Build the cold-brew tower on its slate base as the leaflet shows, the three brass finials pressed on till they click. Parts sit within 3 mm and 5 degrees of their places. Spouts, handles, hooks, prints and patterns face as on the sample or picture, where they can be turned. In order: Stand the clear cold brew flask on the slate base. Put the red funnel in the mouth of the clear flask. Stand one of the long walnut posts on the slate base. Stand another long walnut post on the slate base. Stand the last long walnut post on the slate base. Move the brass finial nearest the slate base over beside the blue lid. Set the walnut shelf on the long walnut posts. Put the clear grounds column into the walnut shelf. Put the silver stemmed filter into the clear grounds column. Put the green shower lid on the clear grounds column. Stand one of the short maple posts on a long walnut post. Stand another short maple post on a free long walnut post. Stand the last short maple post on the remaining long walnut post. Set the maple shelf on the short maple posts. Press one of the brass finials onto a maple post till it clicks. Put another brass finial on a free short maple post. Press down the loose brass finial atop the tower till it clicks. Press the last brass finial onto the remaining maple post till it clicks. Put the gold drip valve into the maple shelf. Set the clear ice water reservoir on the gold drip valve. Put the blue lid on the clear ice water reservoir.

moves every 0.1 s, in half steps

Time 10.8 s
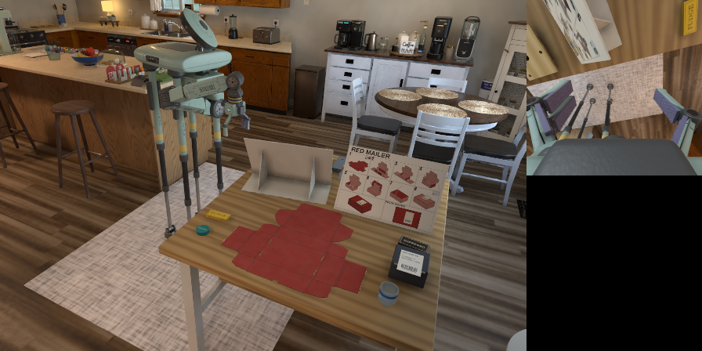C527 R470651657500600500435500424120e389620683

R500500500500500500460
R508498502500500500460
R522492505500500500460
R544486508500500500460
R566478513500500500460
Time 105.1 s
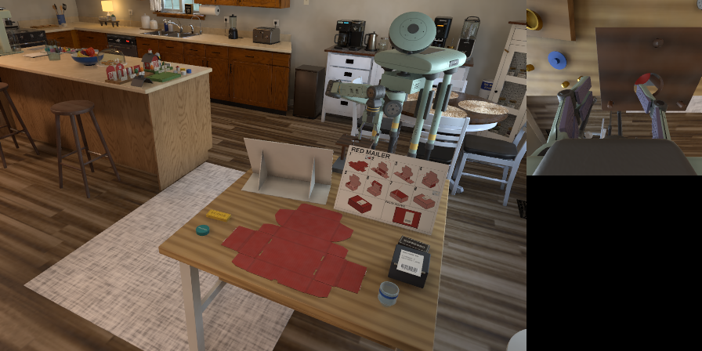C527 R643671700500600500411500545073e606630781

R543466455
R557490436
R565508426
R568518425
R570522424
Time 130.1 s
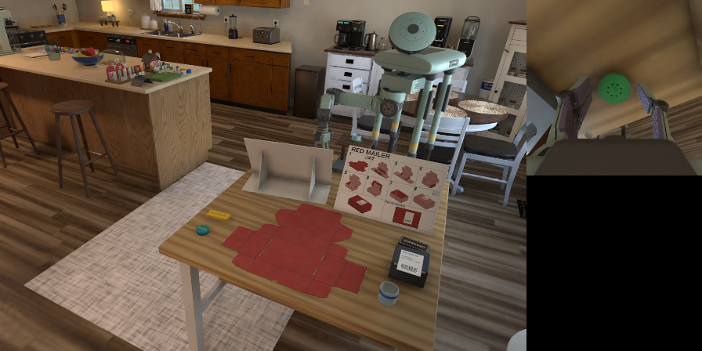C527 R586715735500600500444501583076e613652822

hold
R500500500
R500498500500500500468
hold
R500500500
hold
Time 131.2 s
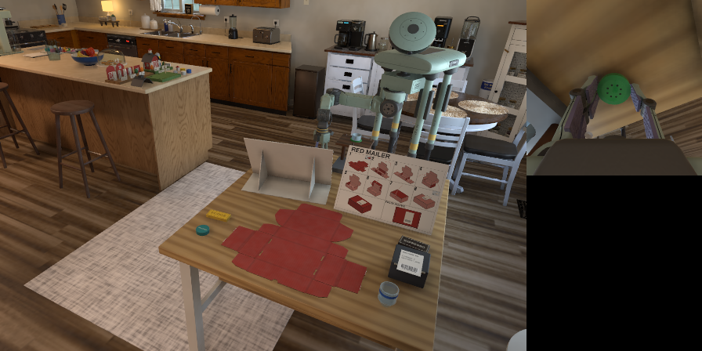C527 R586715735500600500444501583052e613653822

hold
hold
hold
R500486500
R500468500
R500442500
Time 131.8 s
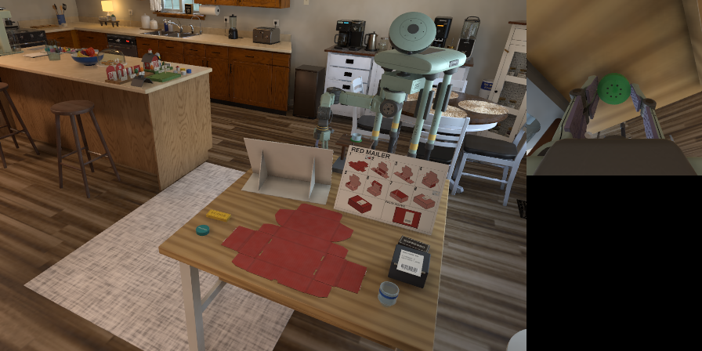C527 R586711735500600500444500583051e613651822

R500422500
R503408499
R507398495
R515400490
R525400484
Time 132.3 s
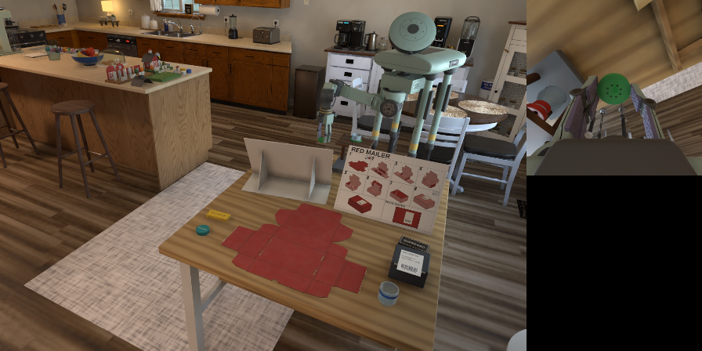C527 R589684734500600499444501583051e614638820

R535408478
R546414470
R557426462
R567436456
R574448451
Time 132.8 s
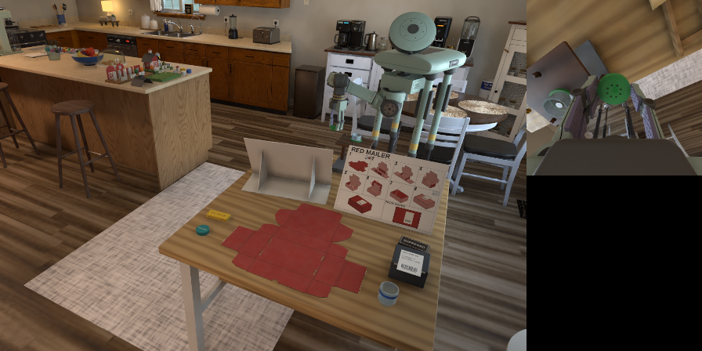C527 R604663724500600500444500583051e614625812

R579458447
R580466448500500500500
R580474448e502462449
R573492453
R559510462
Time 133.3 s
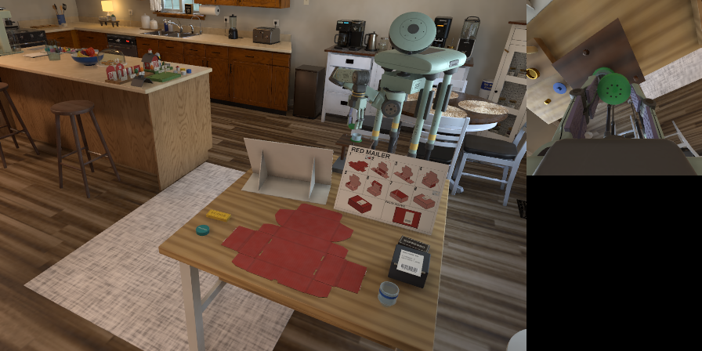C527 R625657710499600500444499583051e614616799

R537526474
R516532488
R506526497
R500512500
hold
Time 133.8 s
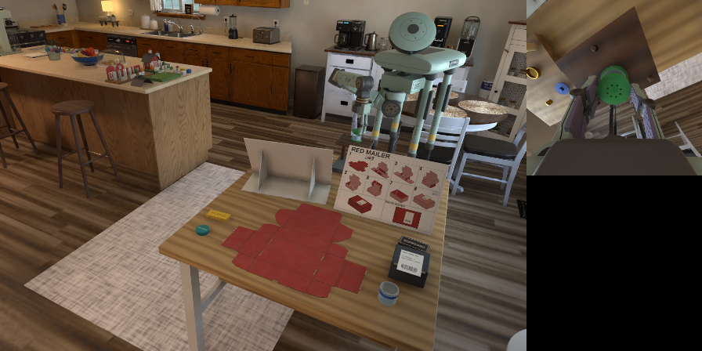C527 R628663708500600500444500583051e612617795

hold
R500500500
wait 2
R500502500
R502506501
R502508501
R500510500
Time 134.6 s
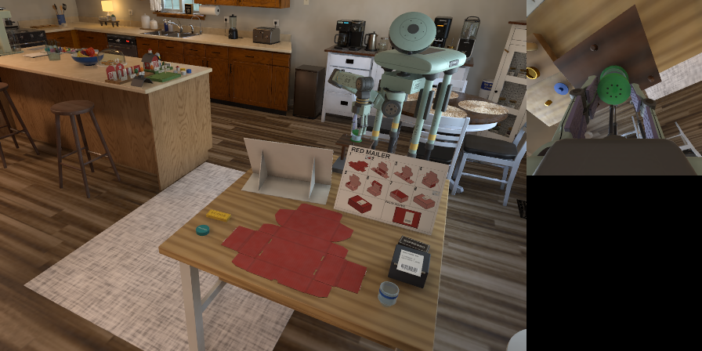C527 R628664708500600500444500583051e612617795

R500510500
R500510500
R500508500
R500508500
R500510500
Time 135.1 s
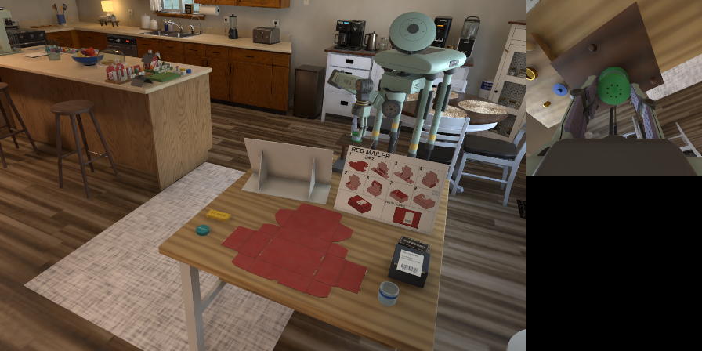C527 R628666708500600500444500583051e612619796

R500500500
hold
hold
hold
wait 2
R500500500500500500514
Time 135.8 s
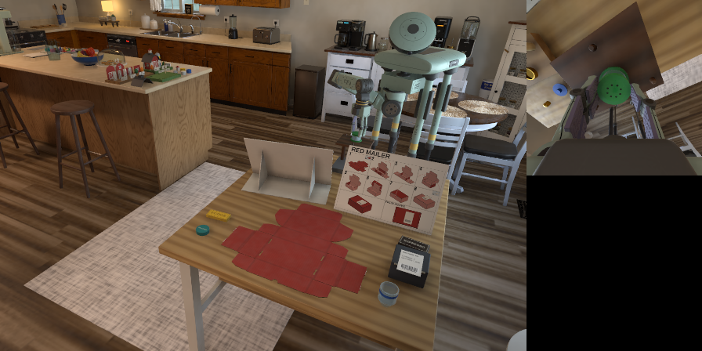C527 R628666708500600500444500583051e612619796

hold
hold
hold
hold
hold
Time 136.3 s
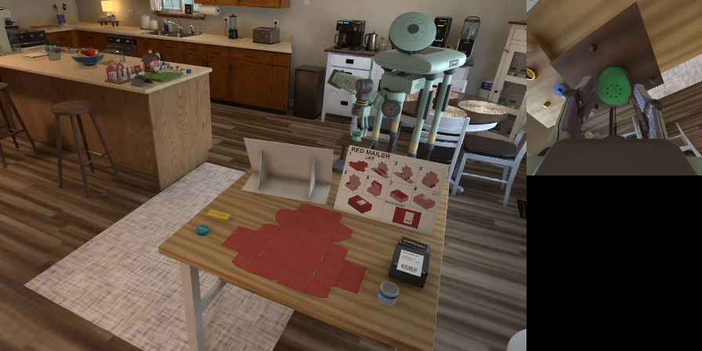C527 R628666708500600500444500583066e612619796

R500484500
R502466496500500500478
R510456481
R524456460
R538476434e499490422
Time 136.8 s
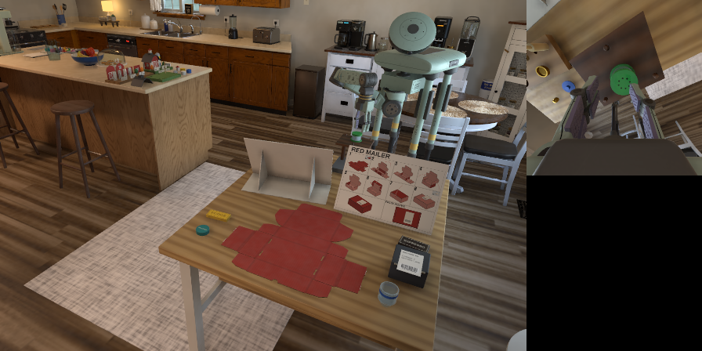C527 R632657702500600500444500583046e613614790

R550498416e492510398
R555516407
R555522407
R557524408
R556526405
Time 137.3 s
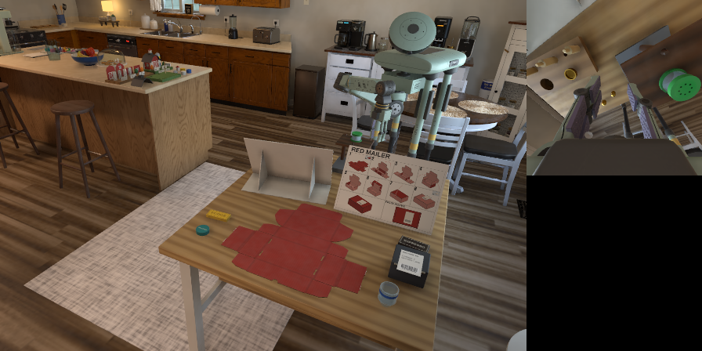C527 R647662676500600501444499583044e614615762

R555524407
R555524407
R555524407
R554526409
R555528407
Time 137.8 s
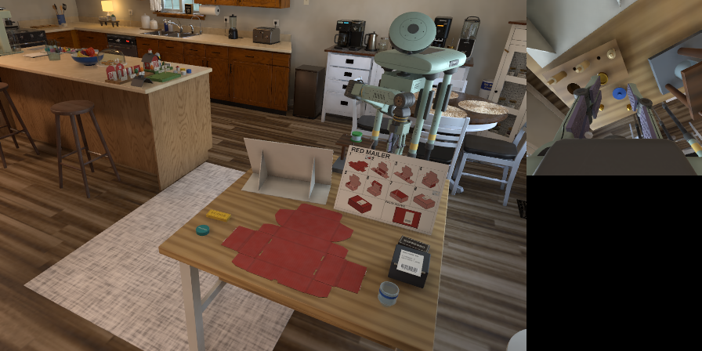C527 R662668651500600501444499583044e624618735

R551532409
R547544416
R538556434
R523558458
R508550481
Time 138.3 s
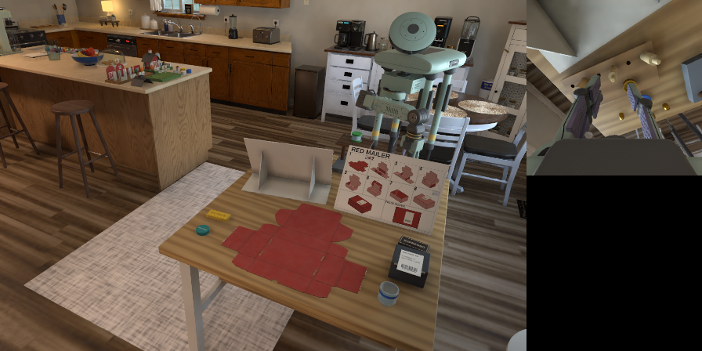C527 R672681633500600501444499583044e636626716

R500532496
R498514499
R498504499
hold
hold
hold
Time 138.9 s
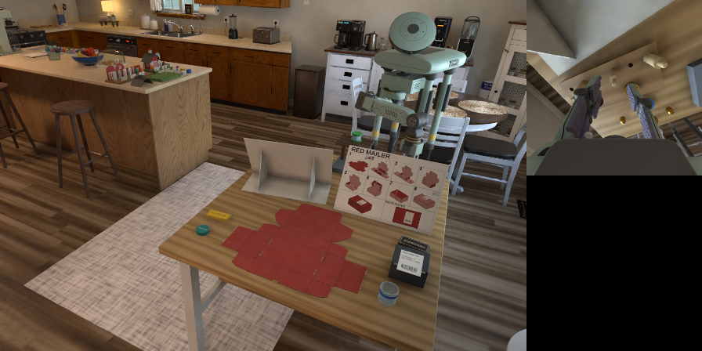C527 R671684633500600500444500583044e636628716

R499510502
R499522502
R499536502
R500546500
R500550500
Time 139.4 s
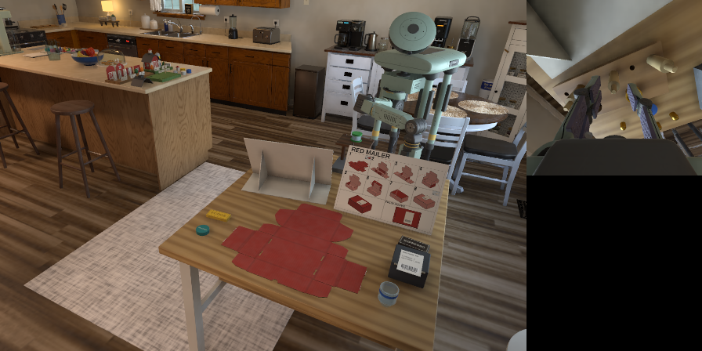C527 R671693633500600500444500583044e634631716

R500548500
R502538501
R502526501
R500512500
hold
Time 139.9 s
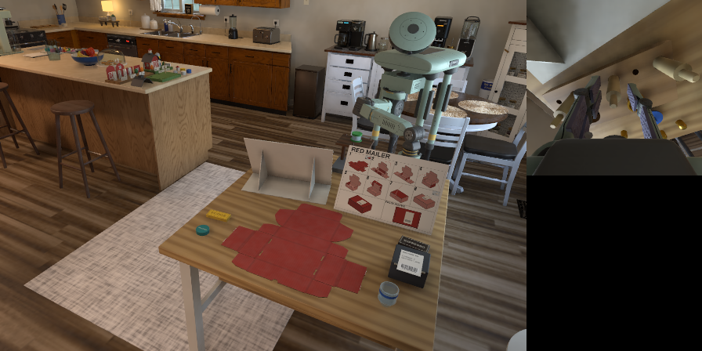C527 R671700634500600500444500583044e634636716

R500500500
R500500500500500500468
hold
hold
hold
hold
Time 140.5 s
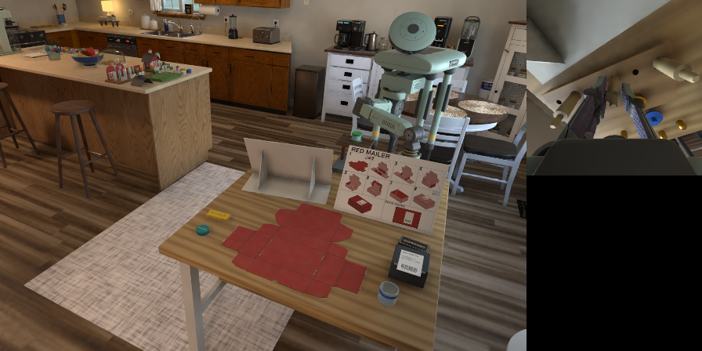C527 R671700634500600500444500583021e633636716

hold
hold
hold
hold
hold
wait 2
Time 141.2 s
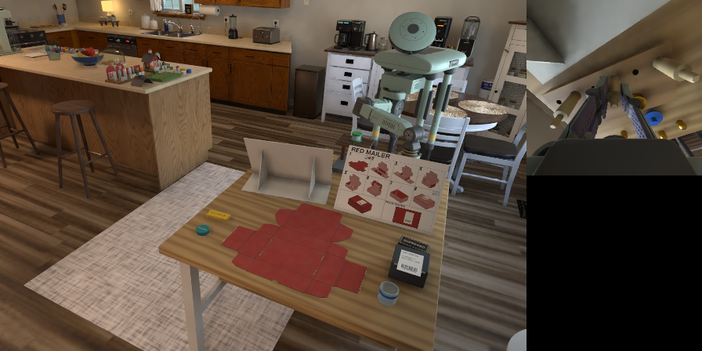C527 R671700634500600500444500583020e633636716

R500486500
R500468500
R500452500
R498438504
R487426520
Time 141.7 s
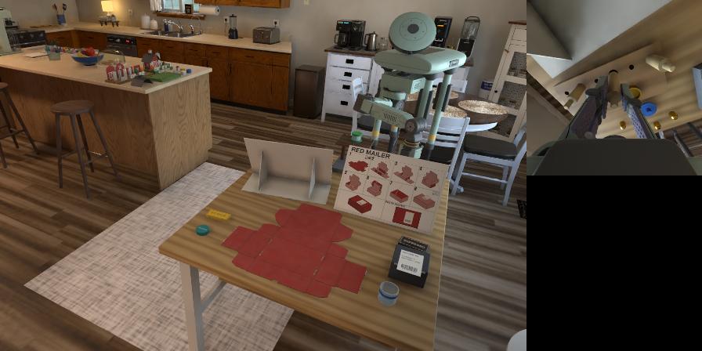C527 R671688634500600500444500583020e634631716

R475424539e481452540
R462430557
R453442570
R449450577
R448454579
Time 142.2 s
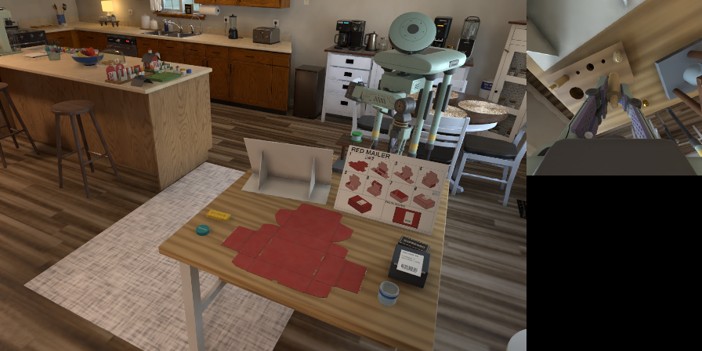C527 R660671652500600499444501583020e625620733

R448456579
R448458579
R447458581
R448458579
R447456581
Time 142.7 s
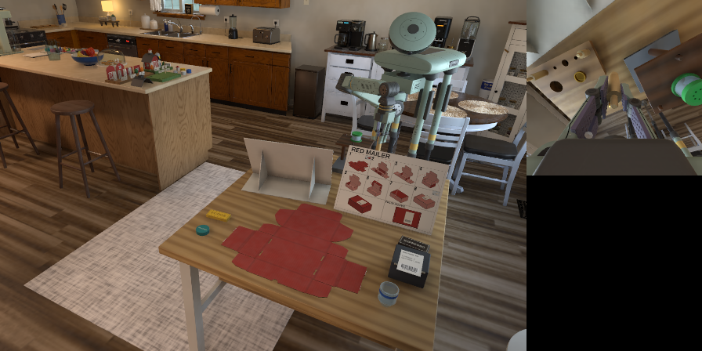C527 R646660674500600499444501583020e616615755

R447456581
R448456579
R447456578
R448458579e497492578
R448458579e501492578
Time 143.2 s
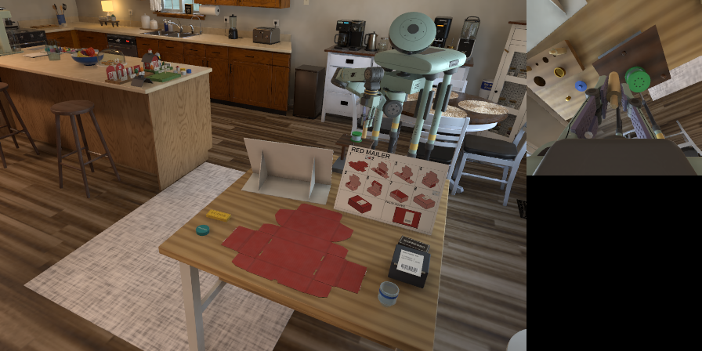C527 R632648696500600499444500583020e613613778

R447458581
R445462582
R446478580
R449496577
R457524563
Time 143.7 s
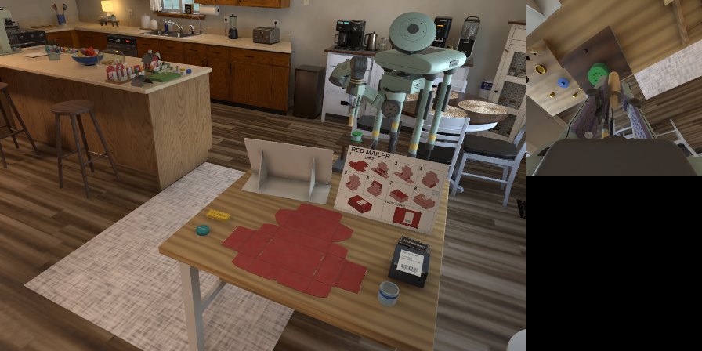C527 R618642717500600499444501583020e614615799

R469546545
R484552521e499522531
R493544508e506502523
R498526504e509488516
R499512502e509486512
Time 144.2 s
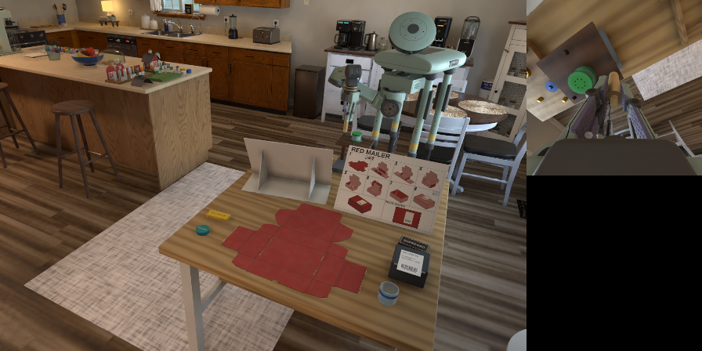C527 R615652722500600500444500583020e614619807

R500504500e506492506
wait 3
R500500500
hold
hold
R502500501
R505502503
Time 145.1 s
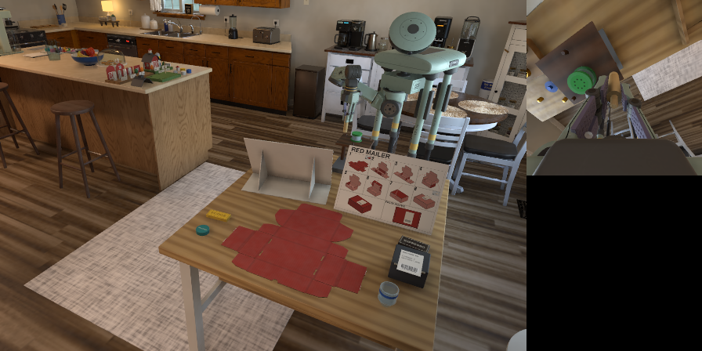C527 R615653722500600500444500583020e615618808

R506506506
R508506507
R507506504
R504508502
R501510503
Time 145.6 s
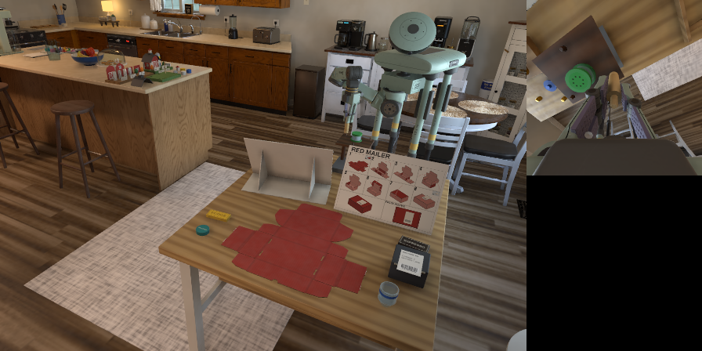C527 R617654723500600500444500583020e615619810

R502510501
R500510500
R500510500
R500510500
R502512501
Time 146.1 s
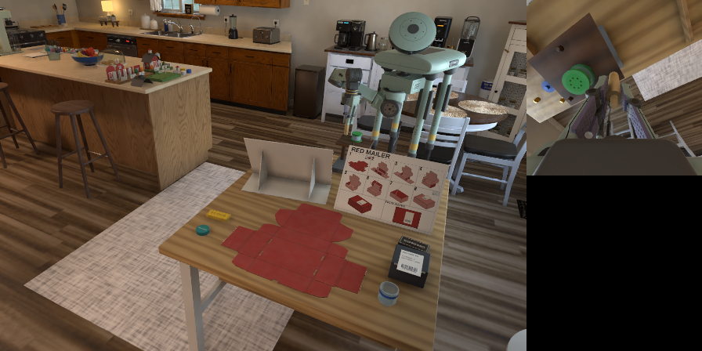C527 R617657723500600500444500583020e615621810

R500514500
R500514500
R500516500
R500518500
R500518500
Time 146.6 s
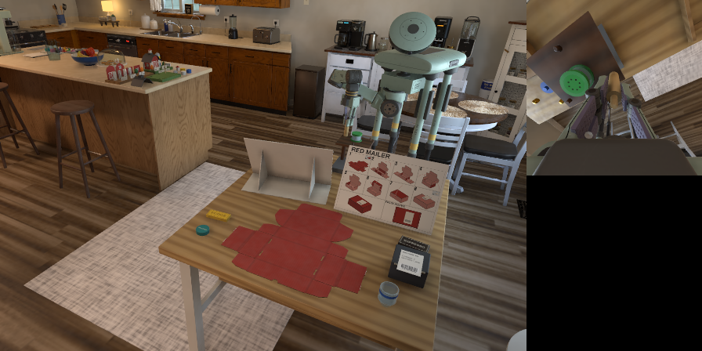C527 R617659723500600499444500583020e614622810

R500520500
R498502499
R500500500
hold
hold
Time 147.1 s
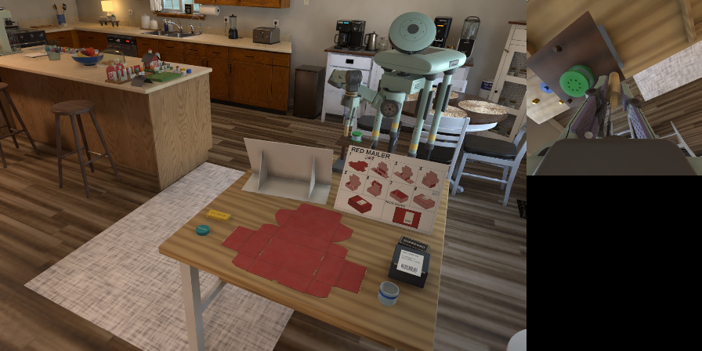C527 R617659723500600500444500583020e614622810

hold
hold
R499498502500500500514
hold
hold
hold
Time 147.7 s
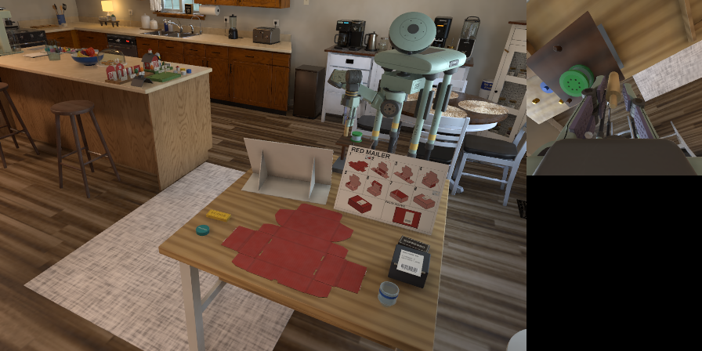C527 R617659723500600500444500583032e614622811

hold
hold
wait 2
R500486500
R500466500
R501440498
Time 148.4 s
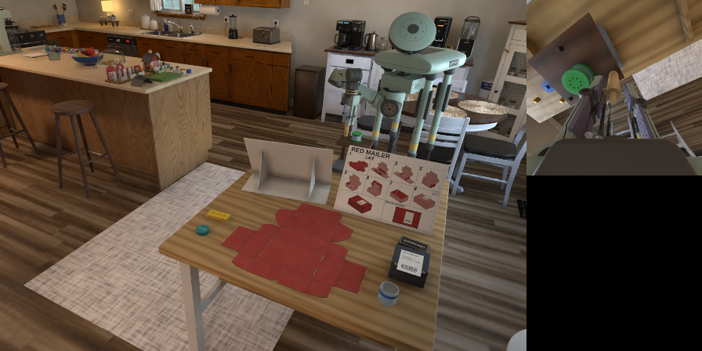C527 R617656723500600500444500583034e615620810

R502424496500500500510
R510428485
R523446469
R541472445e504462446
R553500426e502468433
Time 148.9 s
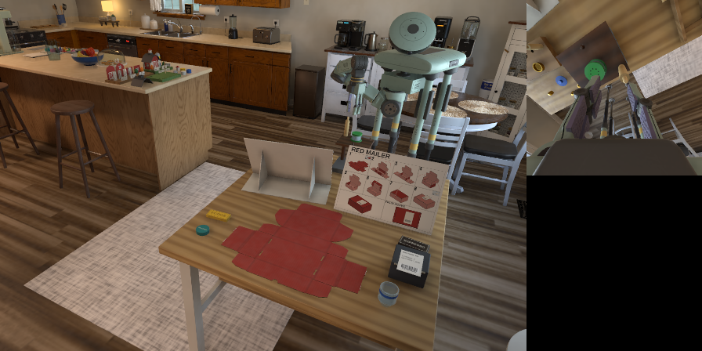C527 R622640716500600500444500583044e617611801

R561520417e498478424
R562528415e487502414
R561530417e483518405
R561530417
R562532415e499518402
